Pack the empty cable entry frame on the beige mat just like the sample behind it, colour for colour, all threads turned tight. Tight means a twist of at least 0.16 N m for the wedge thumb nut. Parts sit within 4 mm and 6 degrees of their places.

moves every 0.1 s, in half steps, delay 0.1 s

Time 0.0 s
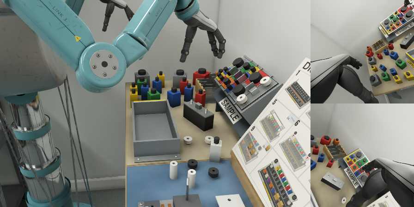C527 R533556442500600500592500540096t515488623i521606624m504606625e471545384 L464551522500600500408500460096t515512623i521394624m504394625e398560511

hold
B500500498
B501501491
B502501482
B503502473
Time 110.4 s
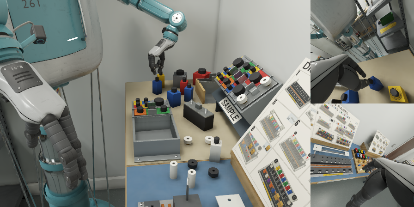C527 R464556327500600500577500436096t515488623i521606624m504606625e384545356 L501598522500600500576500565002t515466624i516440626m507457574e466522565

L500514500
L500516500
L500524500
L500530500500502500500i500499500
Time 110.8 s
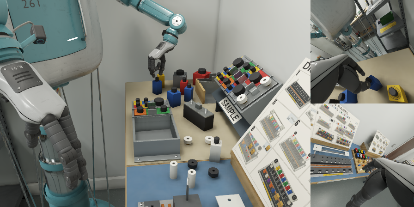C527 R464556327500600500577500436096t515488623i521606624m504606625e384545356 L501602522500600500576500565011t515472624i515435626m507457574e466524564

L500522500
L500508500500500500500
hold
hold
Lt500495500i500506500
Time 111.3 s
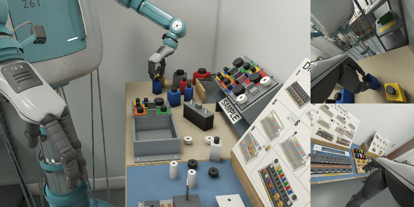C527 R464556327500600500577500436096t515488623i521606624m504606625e384545356 L501605522500600500576500565012t515472624i515434626m507457574e467525563

hold
Li501506500
Lt500496500i501506500
Lt500496500i501506500
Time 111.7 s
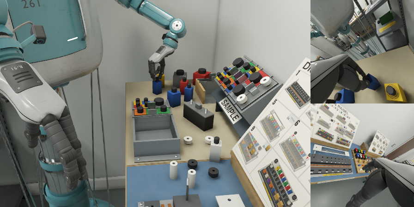C527 R464556327500600500577500436096t515488623i521606624m504606625e384545356 L501605522500600500576500565005t515468624i516439626m507457574e467525563

Lt500498500i500504499
Lt500492497i501509496m500500498
Lt501486495i502514494m500500497
L499486498t502484494i503515494m500500497
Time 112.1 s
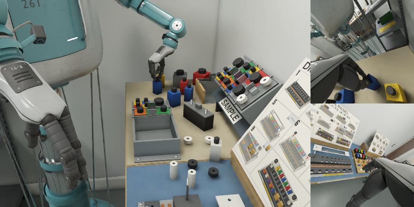C527 R464556327500600500577500436096t515488623i521606624m504606625e384545356 L501605522500600500576500565003t515467624i516442625m507457573e467525563

L499458496t502484495m500500497
L498430488i503515494m500500497
L496412474m500500497
L492414452500506500500m500500497e496500501
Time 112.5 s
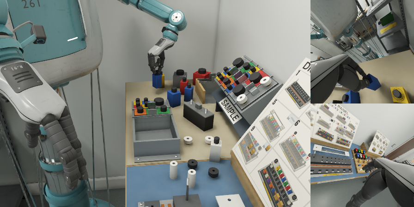C527 R464556327500600500577500436096t515488623i521606624m504606625e384545356 L501592519500600500576500565002t515466624i517442625m507457569e465520566

L489430432500516500500e517514489
L488452413501522502500m500500497
L485472401499524503500
L483488395498524501500m500500497
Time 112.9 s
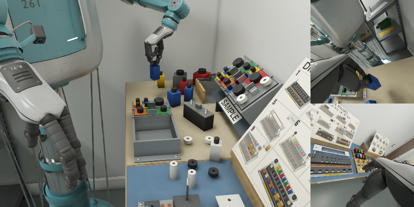C527 R464556327500600500577500436096t515488623i521606624m504606625e384545356 L498581502500600501584500553002t515466624i517442625m507457565e474522562

L482496393498522501500
L483498395498522501500e577530438
L483500395498522501500i501515495m500499499e565548424
L482502393498522501500e550564408
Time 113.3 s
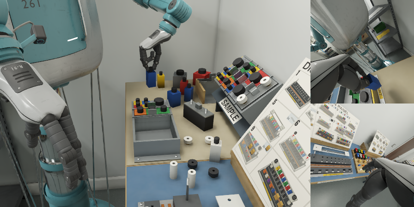C527 R464556327500600500577500436096t515488623i521606624m504606625e384545356 L494580480500600501592500539002t515466624i517442625m507456564e490528550

L484500392498522501500
L484498392498520501500
L482498393497520499500
L482500393499522498500e528536382
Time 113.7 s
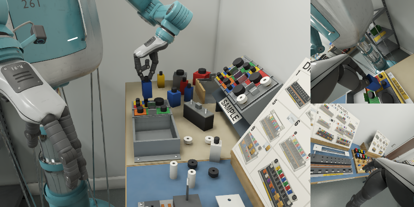C527 R464556327500600500577500436096t515488623i521606624m504606625e384545356 L491580460500600501597500526002t515466624i516442626m507456563e496538533

L482502393500524500500e535514384
L485514411500518500500e524506405
L490534442498510501500
L494536472498506501500
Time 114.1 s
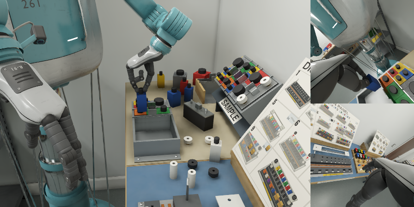C527 R464556327500600500577500436096t515488623i521606624m504606625e384545356 L488583440500600501599500512002t515466624i516442626m507456563e502543509

L498520490
hold
hold
hold
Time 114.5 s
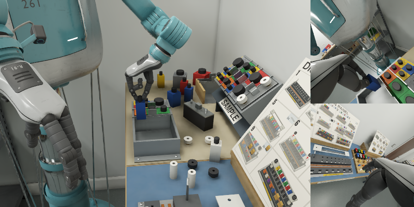C527 R464556327500600500577500436096t515488623i521606624m504606625e384545356 L487586438500600500600500510002t515466624i516442626m507456563e501545505

hold
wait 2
L500506504501496502500
L497512510500492504500
L497514510
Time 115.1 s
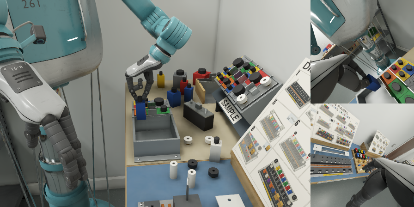C527 R464556327500600500577500436096t515488623i521606624m504606625e384545356 L487588439498600500599502513002t515466624i516442626m507456563e500545507

L498514505501498502500
L498514501
L497516499
L500524500501500502500
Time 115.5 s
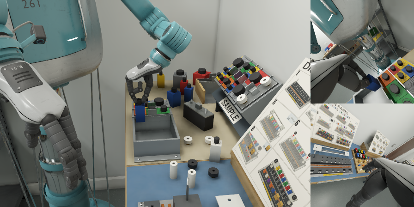C527 R464556327500600500577500436096t515488623i521606624m504606625e384545356 L487590440497600501599503513002t515466624i516442626m507456563e500545507

L503532501
L500540506503500503500
L496544512503500503500
L494538513
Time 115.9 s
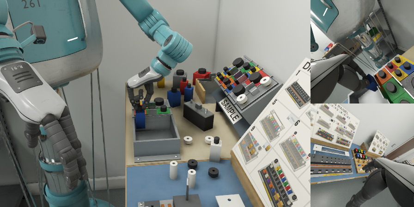C527 R464556327500600500577500436096t515488623i521606624m504606625e384545356 L487599441495600503599505514002t515466624i516442626m507456563e498547507

L497530510501500502500
L498522507
L499514503
L500506500
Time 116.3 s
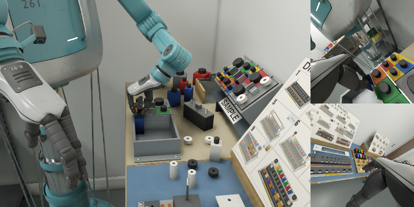C527 R464556327500600500577500436096t515488623i521606624m504606625e384545356 L486604442494600503599505514002t515466624i516442626m507456563e496548508

Lt504485495m500499500
hold
hold
Lt501492498i501508497
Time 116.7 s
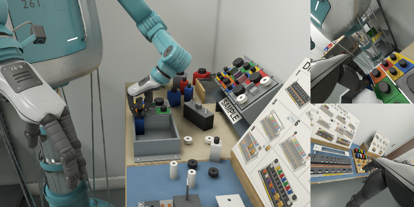C527 R464556327500600500577500436096t515488623i521606624m504606625e384545356 L486604442494600503599505514003t516466624i516442626m507455563e496548508

Lt499500500i500501500m500501500
Lt500501500i500499500
Lt500502500i500499500
Lt500502500i500498500
Lt500503500i500497500
hold
